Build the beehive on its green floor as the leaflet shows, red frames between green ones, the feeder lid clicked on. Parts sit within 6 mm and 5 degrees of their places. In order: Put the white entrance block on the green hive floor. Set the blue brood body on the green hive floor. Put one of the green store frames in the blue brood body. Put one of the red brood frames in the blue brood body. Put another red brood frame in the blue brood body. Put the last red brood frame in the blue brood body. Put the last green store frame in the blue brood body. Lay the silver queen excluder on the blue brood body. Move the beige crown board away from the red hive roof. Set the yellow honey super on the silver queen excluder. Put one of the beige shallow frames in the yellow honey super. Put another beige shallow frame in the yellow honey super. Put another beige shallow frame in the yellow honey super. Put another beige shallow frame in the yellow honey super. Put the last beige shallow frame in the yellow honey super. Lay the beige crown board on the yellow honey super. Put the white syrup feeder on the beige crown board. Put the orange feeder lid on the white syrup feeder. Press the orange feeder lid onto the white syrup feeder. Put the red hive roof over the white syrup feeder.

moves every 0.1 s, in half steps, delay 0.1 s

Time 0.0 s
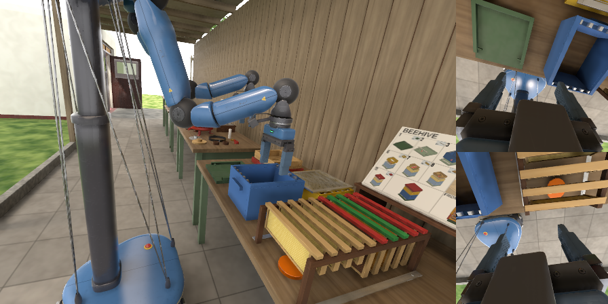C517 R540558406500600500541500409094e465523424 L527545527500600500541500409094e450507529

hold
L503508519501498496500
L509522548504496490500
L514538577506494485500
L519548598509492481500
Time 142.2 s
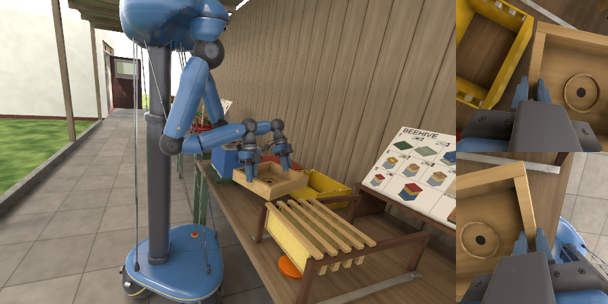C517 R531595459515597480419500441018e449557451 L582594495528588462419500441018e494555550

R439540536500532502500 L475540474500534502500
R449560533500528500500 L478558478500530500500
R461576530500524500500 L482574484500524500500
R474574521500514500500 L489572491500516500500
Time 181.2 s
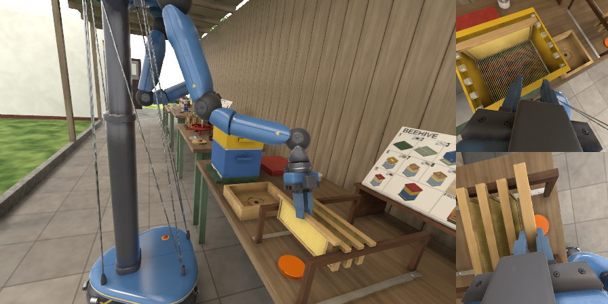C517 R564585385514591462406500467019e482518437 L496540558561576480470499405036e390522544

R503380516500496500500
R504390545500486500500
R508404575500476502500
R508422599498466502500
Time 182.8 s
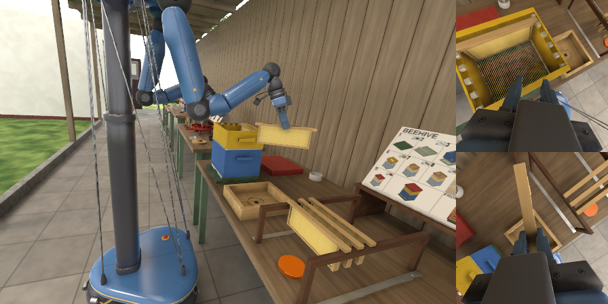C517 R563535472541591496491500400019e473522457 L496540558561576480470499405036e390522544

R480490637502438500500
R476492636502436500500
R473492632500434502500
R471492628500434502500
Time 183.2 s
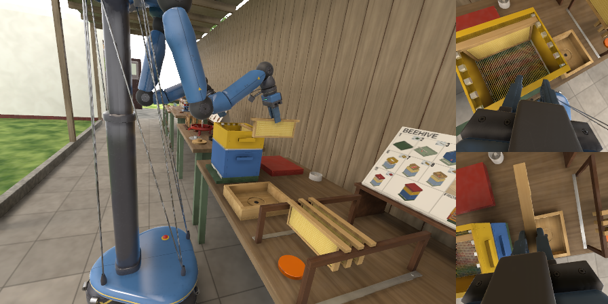C517 R558533505537591517543499410019e476520465 L496540558561576480470499405036e390522544

R467494626502434500500
R463494621502434500500
R462492617502436500500
R458492613502436500500
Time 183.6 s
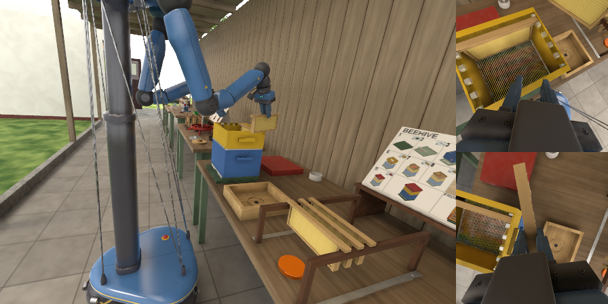C517 R550532532524592532581500441019e480517474 L496540558561576480470499405036e390522544

R454492608500434500500
R453492602500434500500
R450492596500436500500
R446490590500436500500
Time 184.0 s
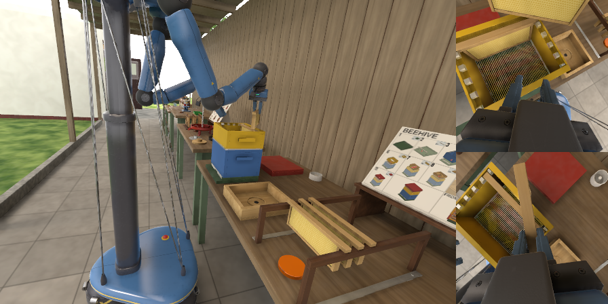C517 R540530555506592540599499486019e485511485 L496540558561576480470499405036e390522544

R445488580502440502500
R453490560502452502500
R464494539500464500500
R480496518500480500500
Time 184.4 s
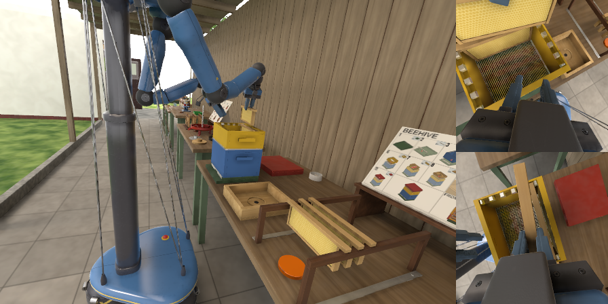C517 R529528571489592539596500527019e487505494 L496540558561576480470499405036e390522544

hold
R498498500
hold
R500506500
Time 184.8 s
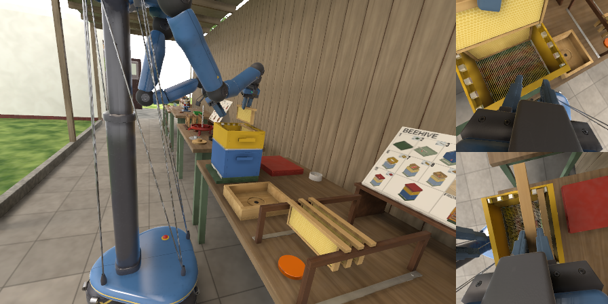C517 R528528572487592538595500533019e487505494 L496540558561576480470499405036e390522544

R502538500502500500500
R502572500504500500500
R500588500504500500500
R500588500504500500500
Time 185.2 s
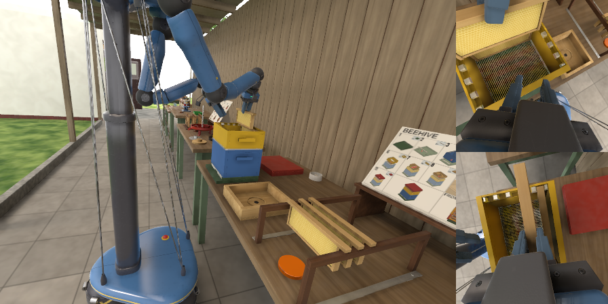C517 R528539573486591539594500533019e485508491 L496540558561576480470499405036e390522544

R500576500
R500560498
R500538496
R501522494
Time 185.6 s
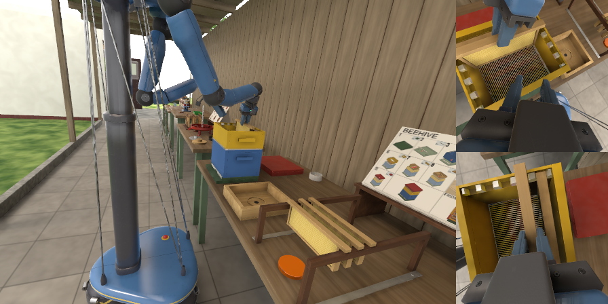C517 R528555572486590541594500533019e483510489 L496540558561576480470499405036e390522544

R500516496498500500500
R500516498496500500500
R500512500
R500508502498500500500
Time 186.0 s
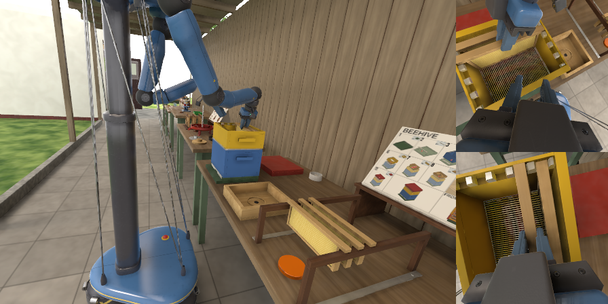C517 R528558572486591539594500533019e483510489 L496540558561576480470499405036e390522544

hold
R498502500
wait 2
R498502500500500500510
R498502500500500500509
hold
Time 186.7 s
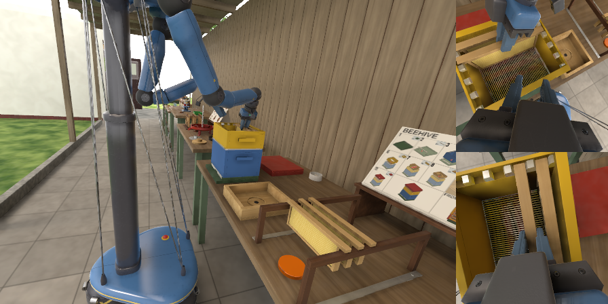C517 R528559572487591539594500533019e483510490 L496540558561576480470499405036e390522544

hold
hold
hold
R500480500
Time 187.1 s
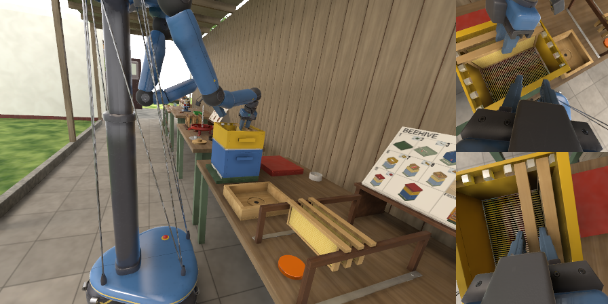C517 R528560572486591539594500533028e483510490 L496540558561576480470499405036e390522544

R500446500
R507422487500508500500 L502500502
R517414465500524500500 L507500507500498500500
R527426440500540502500 L511498511500496500500
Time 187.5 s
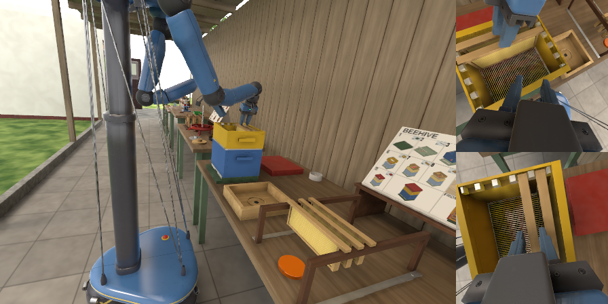C517 R529549571488591539595500530028e483510489 L496541558561576480470499405036e390522544

R537444415500554502500 L515498515500494500500
R541464399500560502500 L515498517500494500500
R541478393502562500500 L513498517500494500500
R542490389500564500500 L511498517500494500500
